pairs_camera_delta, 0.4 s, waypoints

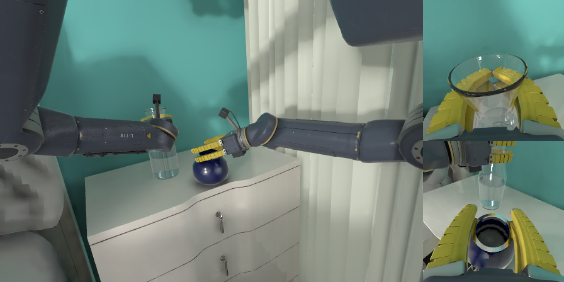R -32 31 776, -81 25 53, 45 -30 84, 66. L -203 -76 867, -25 -26 93, 96 -17 22, 0. Camera 359, -10 -95 -29

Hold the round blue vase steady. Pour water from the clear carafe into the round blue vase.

R: position x=+0 y=-1 z=+0 rotation rx=+0.2 ry=-0.2 rz=+0.3 grip=-10 | L: position x=+0 y=-3 z=-2 rotation rx=-0.5 ry=+0.3 rz=+0.0
